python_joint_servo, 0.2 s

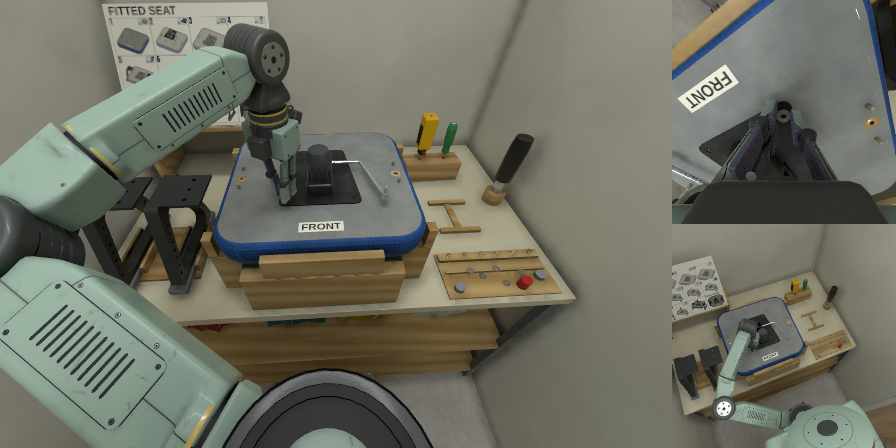R joints -64 106 74 103 70 101 -13, 683 75 962, 0 0 -100, 51 86 0, 16. Torso joints 598. Base. Head -4 47. Camera 235 -5 1328, 68 -5 -73, -7 -100 0
arm.servo_j([-1.118, 1.851, 1.289, 1.806, 1.223, 1.768, -0.227])
arm.gripper.move(0.016)
torso.move(0.598)
base.move(0.000, 0.000, 0.000)
head.move(-0.069, 0.820)

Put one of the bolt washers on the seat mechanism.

arm.servo_j([-1.113, 1.836, 1.308, 1.818, 1.247, 1.744, -0.234])
arm.gripper.move(0.014)
